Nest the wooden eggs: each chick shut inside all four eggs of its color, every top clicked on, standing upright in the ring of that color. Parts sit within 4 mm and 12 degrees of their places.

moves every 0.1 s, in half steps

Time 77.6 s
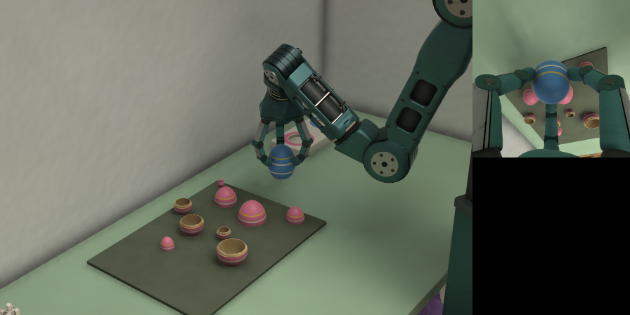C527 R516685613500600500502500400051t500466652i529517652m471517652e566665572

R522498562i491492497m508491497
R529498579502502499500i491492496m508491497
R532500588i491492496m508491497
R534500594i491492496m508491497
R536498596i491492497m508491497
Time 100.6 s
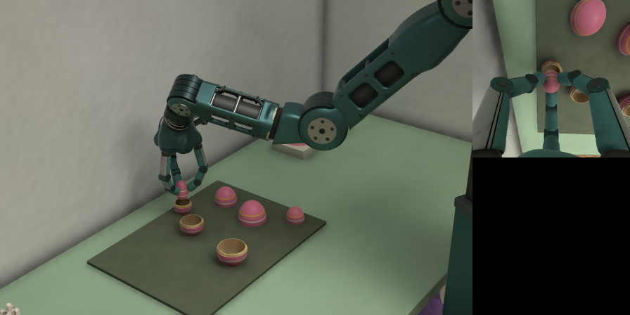C527 R462696601500600500543500409021t500481652i516509652m484509652e534647572

R500544500
R500532500
R500516500
R500506500
hold
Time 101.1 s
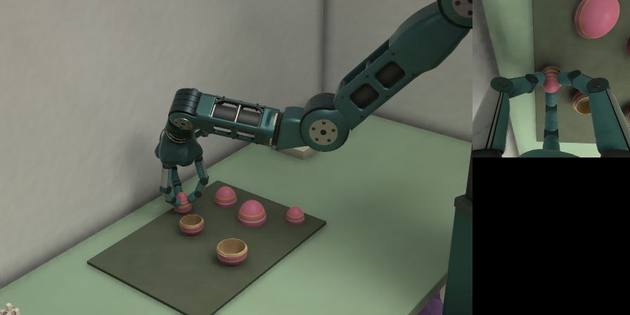C527 R462703601500600500542500409021t500481652i516509652m484509652e534648572

hold
R500500500t500506498i492495496m508495496
R500502500t500502499i497498499m503498499
Rt500499500i501500500m499500500
Rt500499500i501501500m499501500
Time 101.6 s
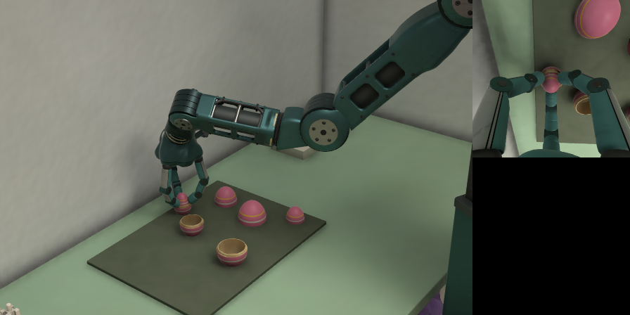C527 R462703601500600500543500409024t500480652i517510653m482510653e534648572

Rt500498500i502501500m499501500
R502496499t500498500m498501500
R504484499t500494500i505503500m495503500
R508470498t500491500i508505500m492505500
R528460496
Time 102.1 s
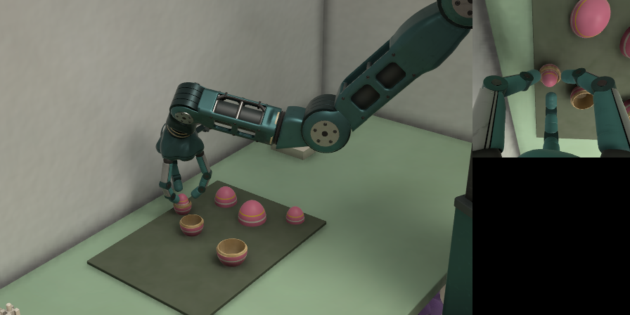C527 R463700601500600500542500409034t500474652i522512653m478513653e535648572

R552458491
R578470488
R594486485
R601496483
R601500483
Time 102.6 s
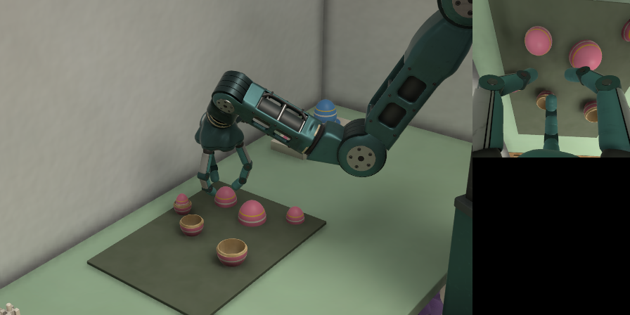C527 R486693597499600500543501409044t500469652i526515653m474515653e552660569

R599502483
R599502483
R601502483
R599502483
R586504487
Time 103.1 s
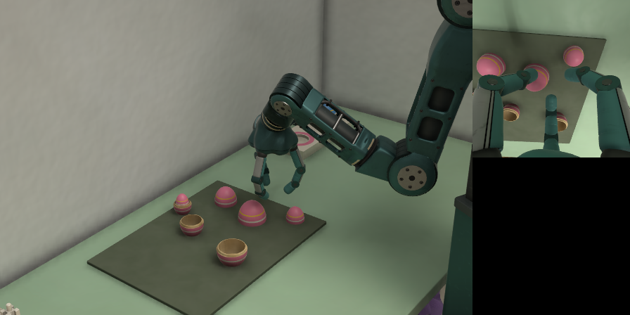C527 R510693593499600500542501409044t500469652i526515653m474515653e575668565

R570508490
R546512493
R526512495
R510508497
R502504499
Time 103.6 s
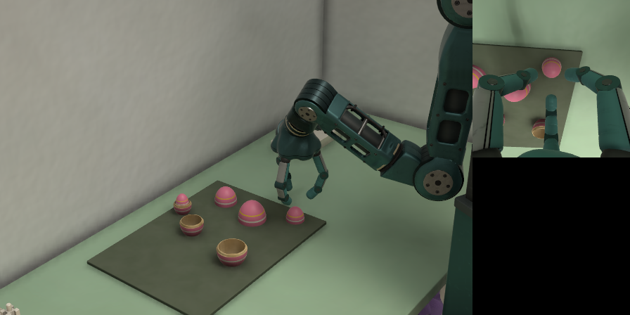C527 R522696591499600500542500409044t500469652i526515653m474515653e586670562

hold
hold
R500520500
R500542500499502498500
R500552500
R500548500
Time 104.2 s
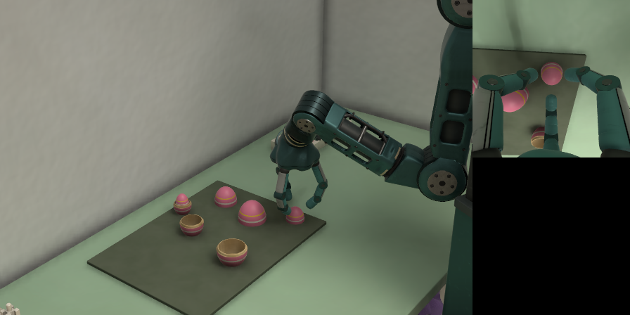C527 R522703591501600500542500409044t500469652i526515653m474515653e589670562

R500536500
R500520500
R500508500
hold
hold
Rt500502500i497498500m503498500
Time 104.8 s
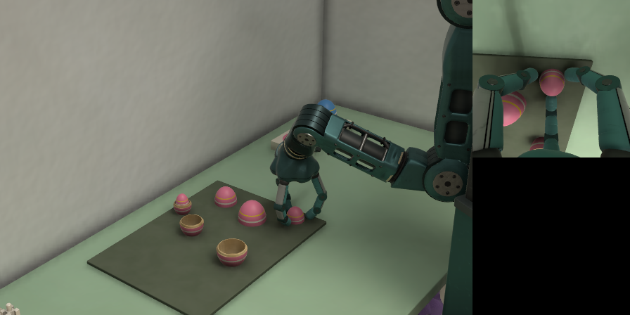C527 R522708591501600500542500409044t500469652i526515653m474515653e590670561

Rt500505500i495497500m505497500
hold
Rt500505500i495497500m505497500
Rt500505500i495497500m505497500
Rt500502500i499500500m501500500
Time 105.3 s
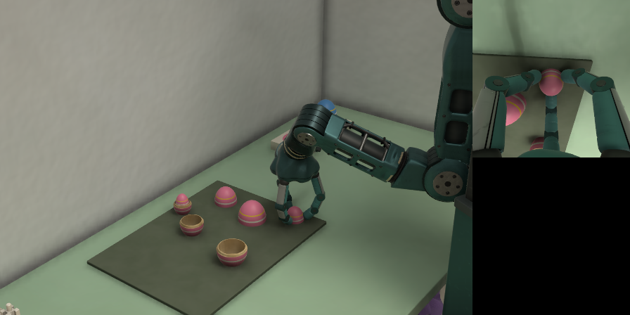C527 R522708591500600500542500409033t500475653i522512653m478512653e590670561

Rt500503499i495497498m505497498
Rt500506497i491495495m509495495
R500500500t500508496i488493494m512493494
R500488500
R500472500
R498452501
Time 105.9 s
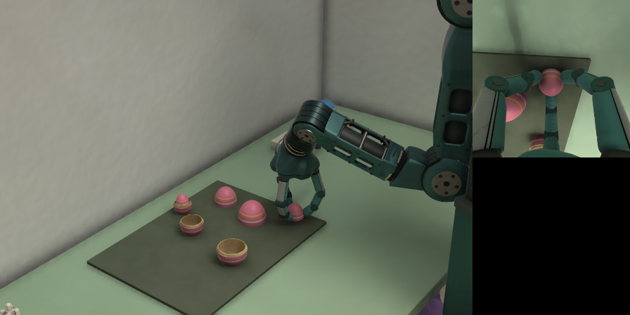C527 R522706591500600500542500409031t500476652i520512652m480512652e590670562

R492438500
R464438506
R434450511
R415470515
R407488517
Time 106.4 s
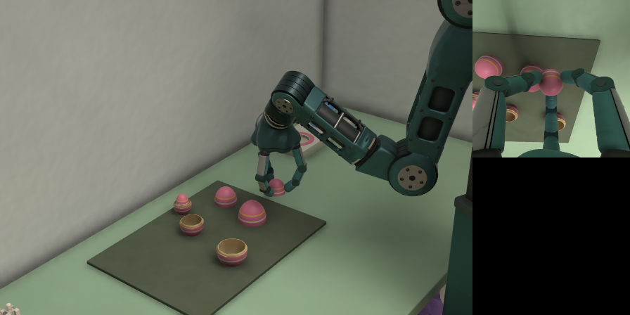C527 R510692593500600500542500409031t500476652i520512652m480512652e572668565

R403498518
R405500517
R405500516
R405500516
R403500518
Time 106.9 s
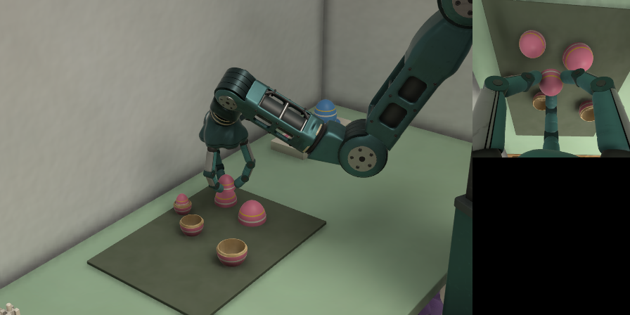C527 R484692597501600500542499409031t500476652i520512652m480512652e550659569

R405502517
R419504515
R434506511
R457510509
R474510505
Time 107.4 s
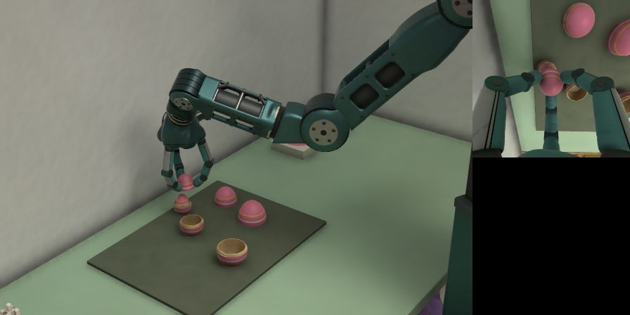C527 R464693601501600500542499409031t500476652i520512652m480512652e534647572

R490508503
hold
hold
hold
R499512498
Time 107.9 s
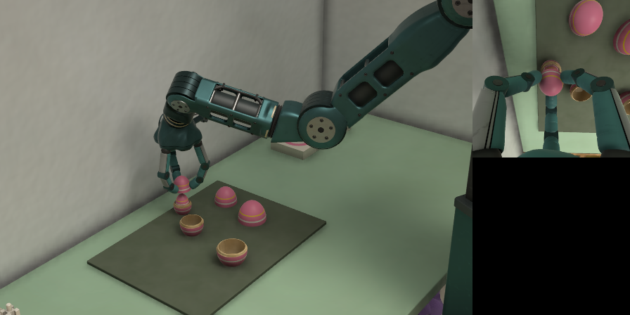C527 R462694601501600500542500409031t500476652i520512652m480512652e533647573

R499524498501498502500
R499532498
R500532500
R500526500
R500518500
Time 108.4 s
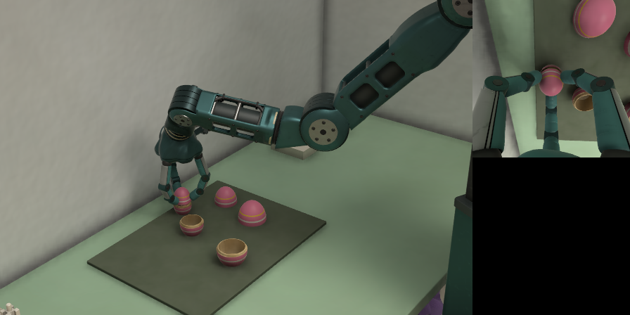C527 R462701601500600500543500409031t500476652i520512652m480512652e534648572

R502516499
R502516499
R502512499
hold
hold
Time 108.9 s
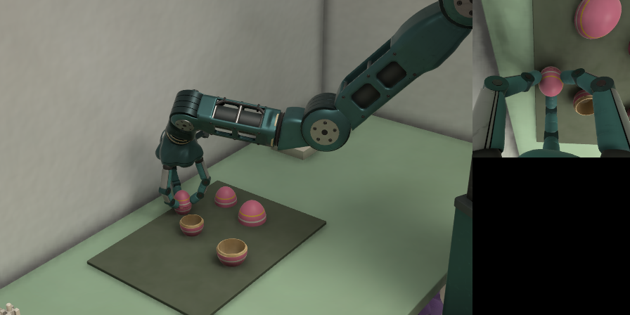C527 R462703601499600500543501410031t500476652i520512652m480512652e535648572

R500514500t500513495i484490492m516490492
R502518499t500518492i477486487m522486487
R502520499i477486487m523486487
R502524499i477486487
R502524499
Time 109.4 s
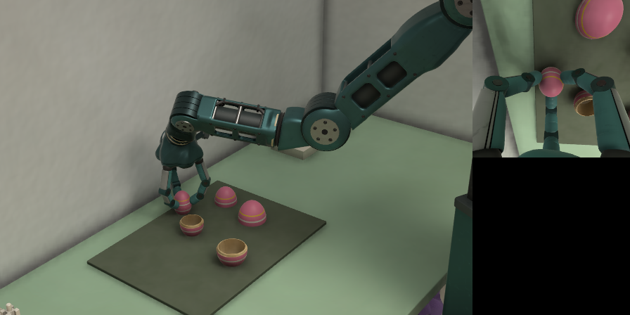C527 R462704601499600501542501409029t500477651i520512651m480511651e534647572

hold
hold
R502514499t500515494i480489490m520489490
R502506499t500512495i483490492m517490492
R502504499t500511496i485491493m515491493
R502502499t500510497i486492494m514492494
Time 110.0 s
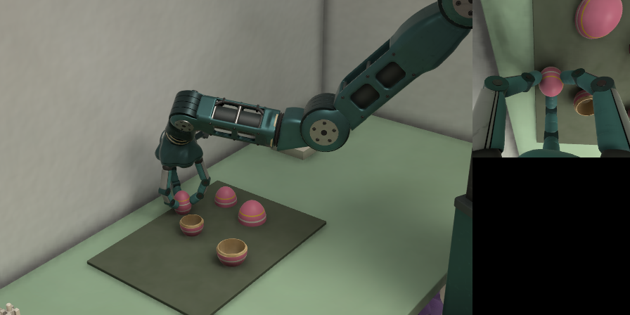C527 R462703601499600500543501409030t500476651i520512651m480511652e535648572

R502490499t500509497i487492494m513492494
R502476499i488493495m512493495
R501452498
R503434489t500508497
R511436459500498500500i489493495m511493495
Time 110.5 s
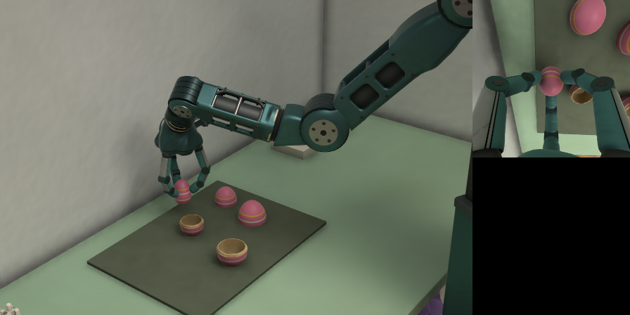C527 R462696601499600500542500409030t500476652i520512652m480512652e534648572

R521452429
R524478420501496498500
R521498429
R515510452500498500500
R507514473498498501500
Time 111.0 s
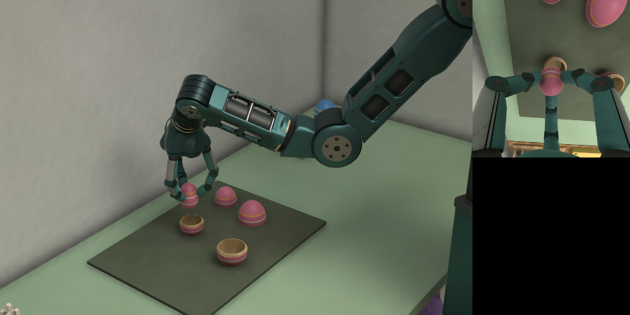C527 R468689583499600501545501411030t500476652i520512652m480512652e539652564

R503510489
hold
hold
R500520500
R500540500499500498500
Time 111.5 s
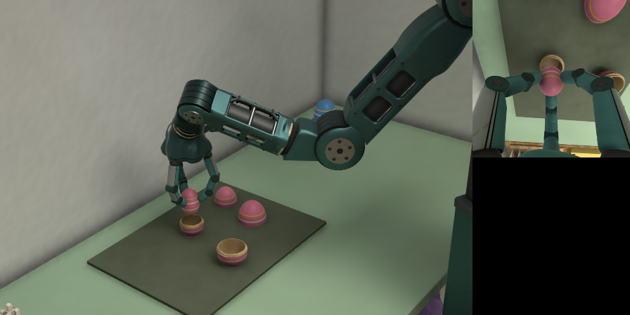C527 R468692581500600500545501411030t500476652i520512652m480512652e539653563

R502550499
R500546500
R500534500
R500516500
R502506499
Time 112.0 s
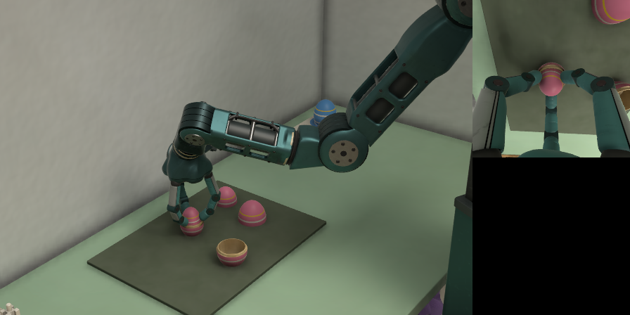C527 R468702581501600500545500411030t500476652i520512652m480512652e541654563

hold
R500500500
hold
Rt500506498i492495497m508495497
R500502500t500502499i497498499m503498499
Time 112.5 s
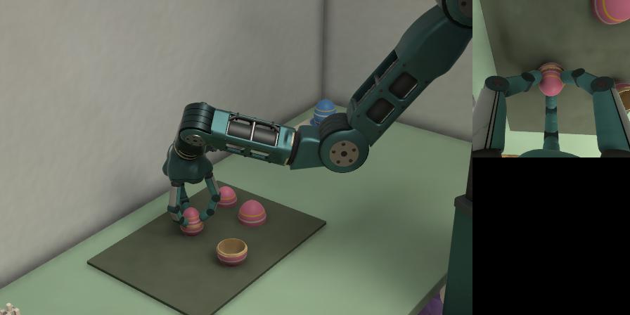C527 R468702581501600500545500411031t500476652i520512652m480512652e541654563

Rt500499500i501500500m499500500
Rt500499500i501501500
Rt500498500i501501500m499501500
Rt500498500i502501500m498501500
R500496500t500494500i505503500m494503500
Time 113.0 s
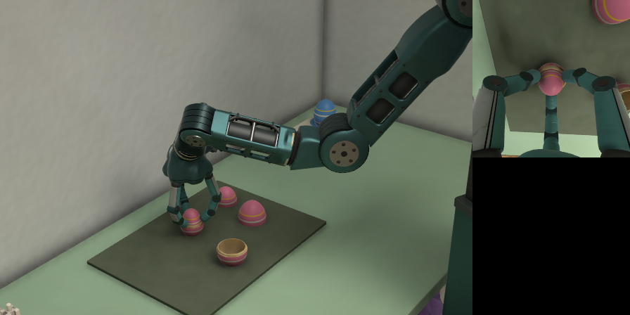C527 R468702581500600500545500411035t500474652i522513652m478513653e541654563

R500486500t500491500i508505500m491505500
R501472504
R509462518500498500500i505503500
R521460537500496500500
R534474559500496500500
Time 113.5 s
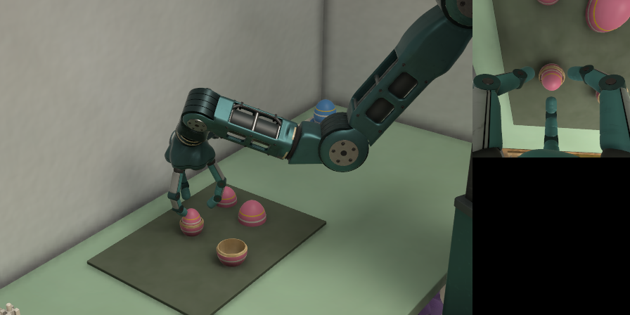C527 R470695585500600500547500412054t500464652i531518652m469518653e542654565

R543490575500496500500
R546500580500496500500
R546502578500496500500
R539504568
R531508556502496499500
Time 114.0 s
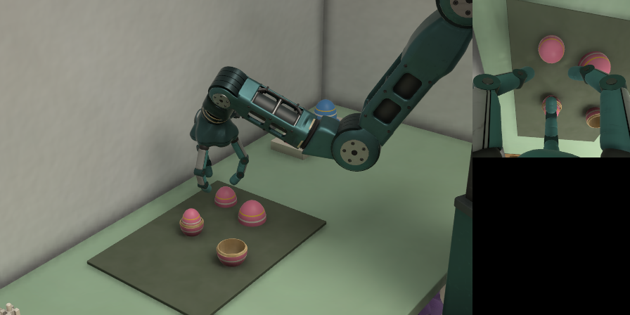C527 R482694605500600500549500413055t500464652i531518652m469518653e550659573

R521510537
R513512521500498500500
hold
R501502502
hold
hold
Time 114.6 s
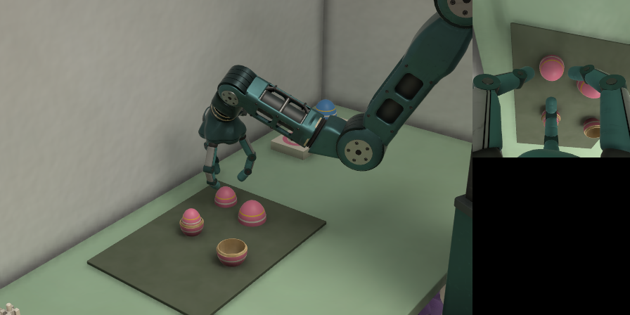C527 R485696610500600500551500414055t500464652i531518652m469518653e553660575

R500520500
R500540500
R502550499500498500500
R502548499
R500536500500500500500
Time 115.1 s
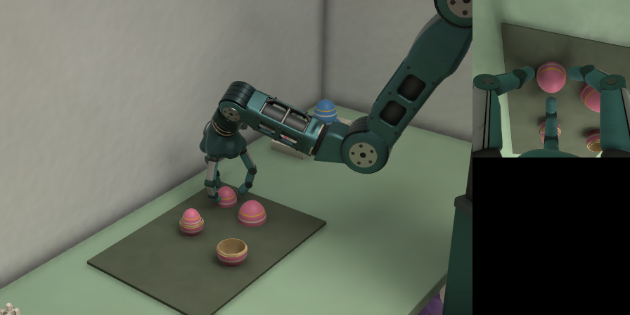C527 R485705610500600500552500415055t500464652i531518652m469518653e555661574

R500520500
R500508500
hold
hold
Rt500502500i498499500m503498500
Rt500504500i496498500m505497500
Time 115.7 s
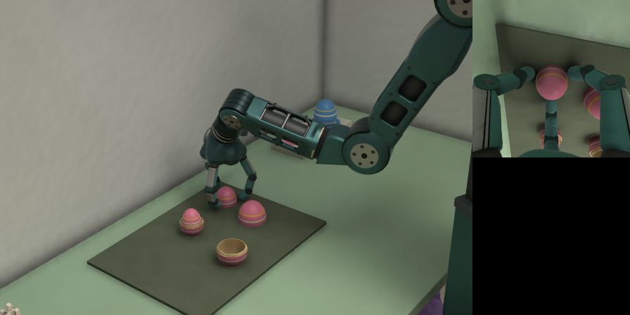C527 R485708610500600500552500414053t500465652i530518652m470517653e555661574

Rt500504500
Rt500504500i496498500m505497500
Rt500504500i496498500m505497500
Rt500504500i496498500
Rt500504500i499500500m501500500
Rt500502499i496498498m504498498
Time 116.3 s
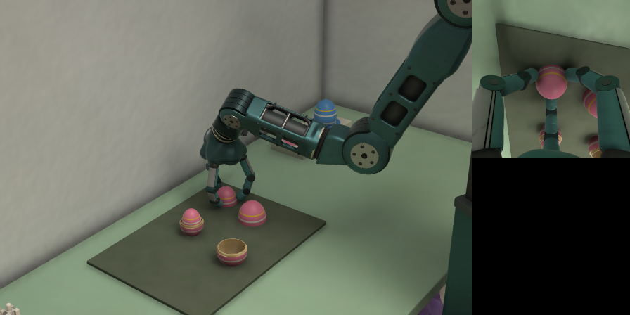C527 R485708610500600500552500414042t500471653i526515653m475514653e555661574

Rt500505498i492495497m509495496
Rt500508497i488493495m513493495
R500498500
R500488500
R500474500
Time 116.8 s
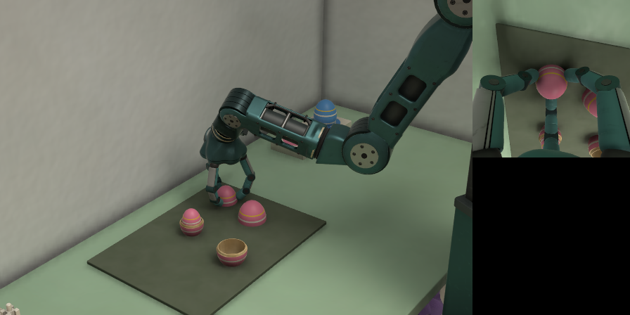C527 R485707610500600500552500414040t500471652i525515652m477514652e555661574

R500454500
R499438496500498500500
R489432483500496500500
R479434463
R467454443499496498500
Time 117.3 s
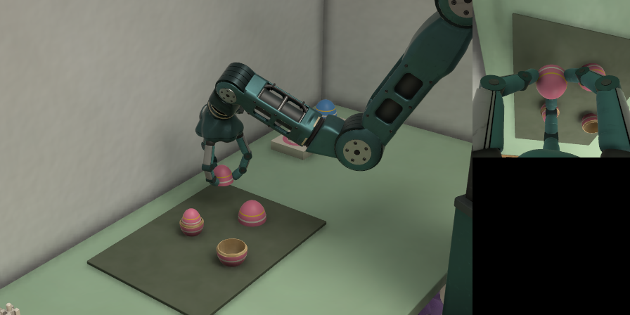C527 R483693608500600500553500415040t500471652i525515652m477514652e551659573

R458478427
R455494419500496500500
R456500421500496500500
R461504432
R467508445498498501500
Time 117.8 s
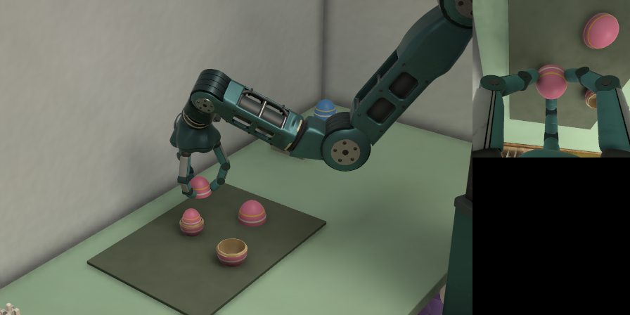C527 R471689587501600500556500417040t500471652i525515652m477514652e542655566

R479510464498496501500
R487512479
hold
R499502498
hold
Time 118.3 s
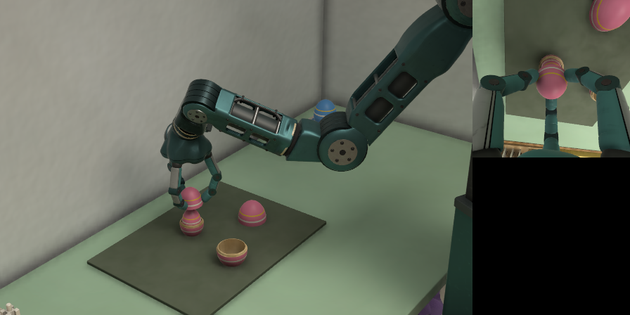C527 R468691581500600500557500418040t500471652i525515652m477514652e541654564

hold
R500514500501500502500
R501530498
R501540498
R500540500
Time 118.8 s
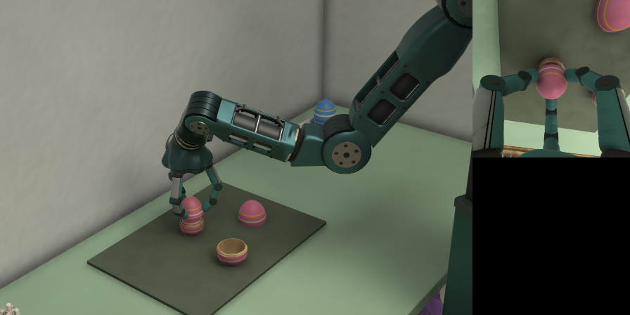C527 R468698581500600500557500418040t500471652i525515652m477514652e542655563

R500532500
R500520500
R500516500
R502516499
R502514499
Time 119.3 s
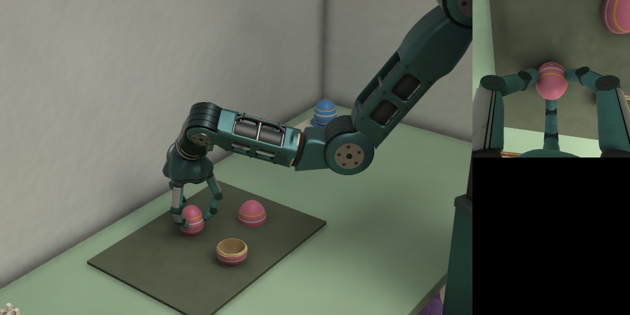C527 R468702581499600500557501418040t500472652i525514652m477514652e543655563

hold
hold
R500514500t500513495i484490493m517490492
R502518501t500518492i477487489m523487488
R502522501t500518492i476486489m524486487
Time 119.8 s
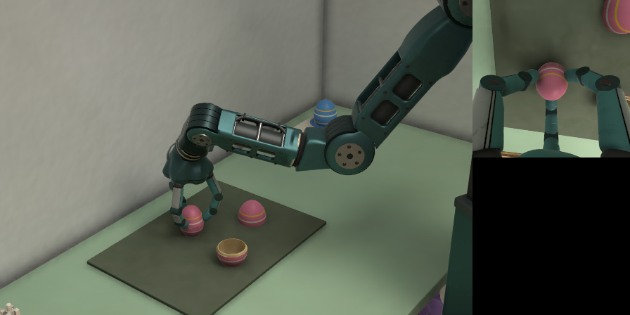C527 R468702581499600500557501418039t500472651i525514651m477513652e543655563

R502524499
R502524499i476486489
hold
hold
R502514499t500515494i480488491m520488490
R502508499t500512496i482490493m518490492
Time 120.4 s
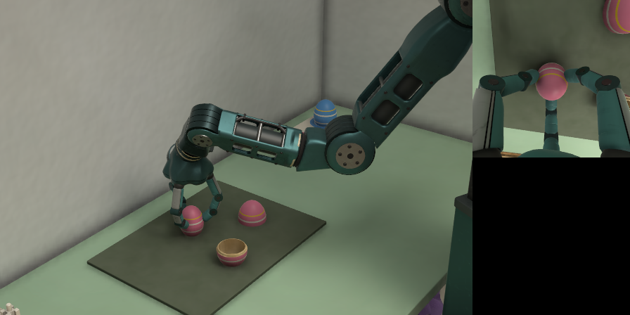C527 R468702581498600500557501418039t500472651i525514651m477513651e543655563

R502506499t500511496i484491494m516491493
R502502499t500510497i486492495m514492494
R502492499t500509497i487492495
R502476499m513493495
R501450498500498500500t500509497i488493495m512493495
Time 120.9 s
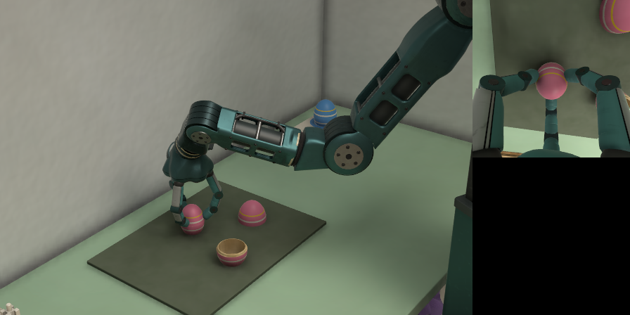C527 R468701581500600500557500418039t500472652i525515652m477513652e543655563

R508432491502496499500t500508497i488493496
R529436464500496500500i489493496m512493495
R551452439500496500500
R563476423t500508498m511493496
R566494418499496498500
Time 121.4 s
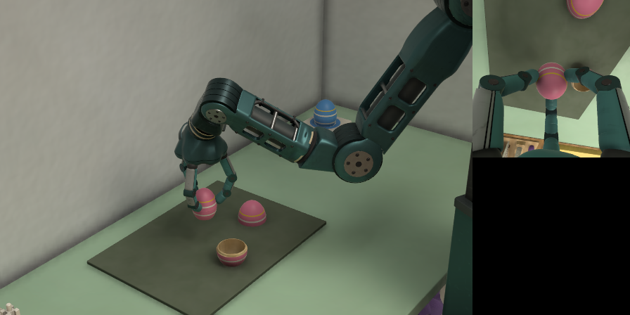C527 R477686569499600501560501420040t500472652i525515652m477513652e548658558

R560504428499496498500
R550508442499496498500
R532512461499496498500
R519514478
R507508490
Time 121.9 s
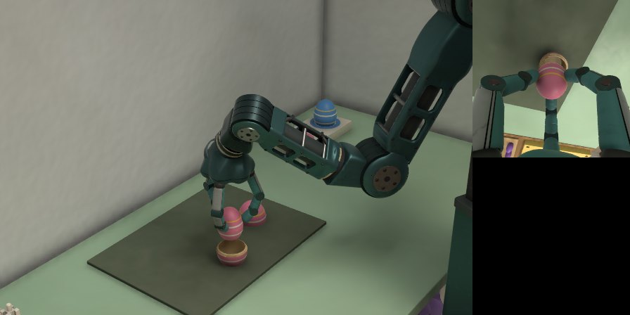C527 R488688556499600501563501422040t500472652i525515652m477514652e557662554

R503502497
hold
hold
R500522500
R498542499
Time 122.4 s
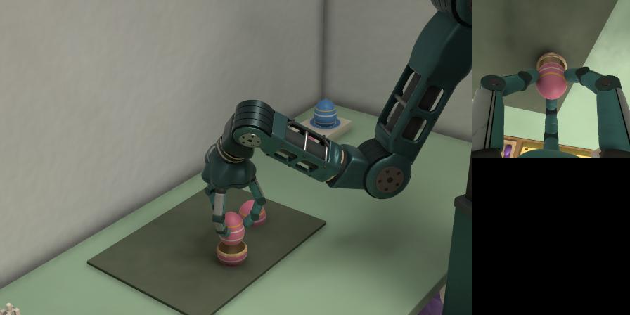C527 R489692555500600500563500422040t500472652i525515652m477514652e558663554

R499550498
R499546498
R500532500
R500516500
R500506500
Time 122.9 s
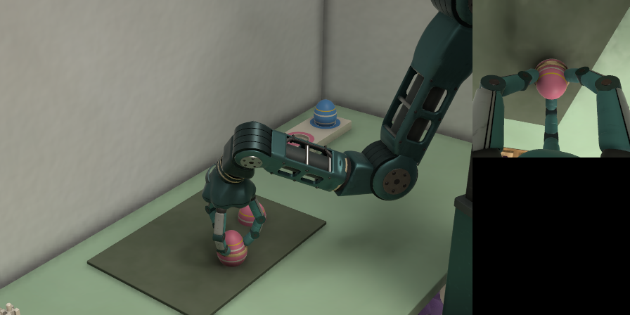C527 R489701555500600500563500422040t500472652i525515652m477514652e561664554

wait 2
Rt500504499i495497499m506496498
R500502500t500501500i499500500m501500500
Rt500499500i501500500m499500500
Rt500498500i501501500m498501500
Rt500498500i502501500m498501500
R501498502t500497500i502501500m498501500
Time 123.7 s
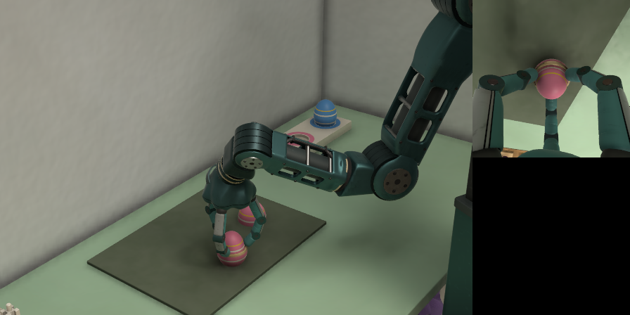C527 R489701555500600500563500422044t500469652i527516652m475515653e561664554

R501484502t500492500i507504500m492505500
R502466506t500490500i508505500m490506500
R505452524
R512448549
R521464577
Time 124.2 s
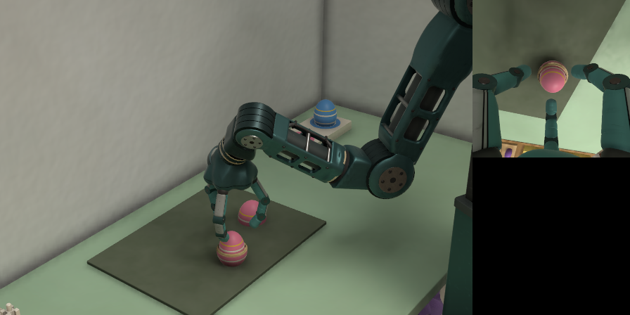C527 R490692560500600500563501422065t500459653i535520653m465520653e560664556

R526484597
R529496604
R528504602
R525512586
R520520569
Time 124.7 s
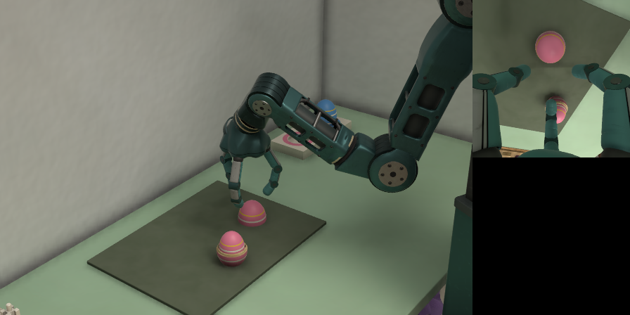C527 R497690584500600500563500422066t500459653i536521653m464521653e565666565

R511522545
R506522521
R502514506
R500506500
hold
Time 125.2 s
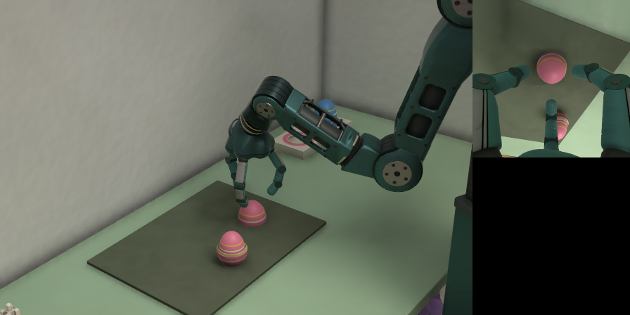C527 R499695592500600500563500422066t500459653i536521653m464521653e568667566

hold
R500520500
R499540498
R499552498
R502550499498498501500
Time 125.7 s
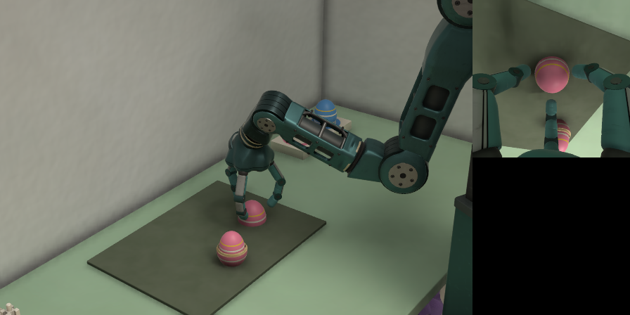C527 R499704592500600500563500422066t500459653i536521653m464521653e571667565

R502538499
R500520500500500500500
R500510500
hold
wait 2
Rt500505500i496497500m505497500
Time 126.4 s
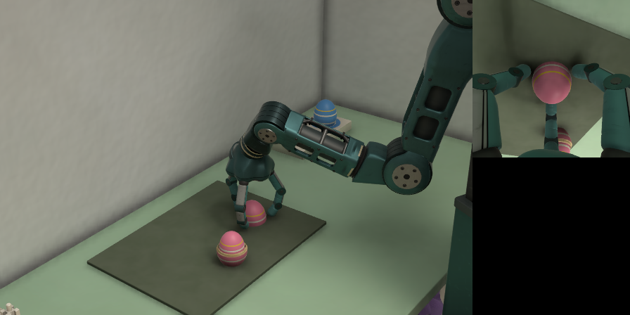C527 R499708592500600500563500423066t500459653i536521653m464521653e572668565

hold
Rt500505500
Rt500505500i496497500m505497500
Rt500505500i496497500m505497500
Rt500505500i496497500m505497500
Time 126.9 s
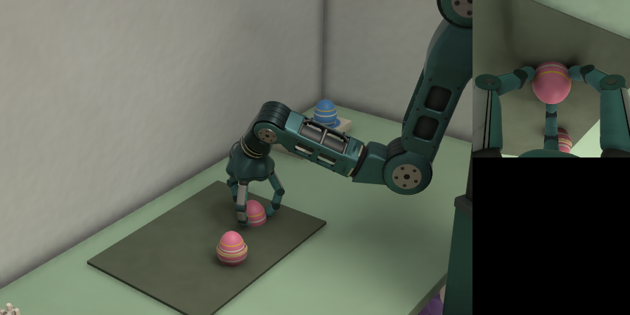C527 R499708592500600500563500423053t500466653i531518653m470517653e572668565

Rt500502499i497498499m503498499
Rt500505498i493496497m507496497
Rt500508497i489494496m512493495
Rt500509497i489493496
R500492500
R500478500
R500458500
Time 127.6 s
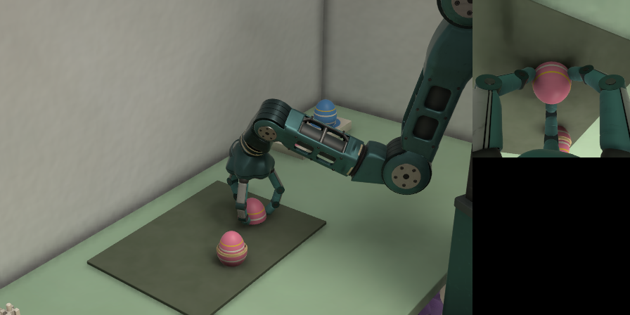C527 R499707592500600500563500422050t500467652i530517652m472516652e572668565

R500438500
R497424488
R491420469
R483436442
R478464417
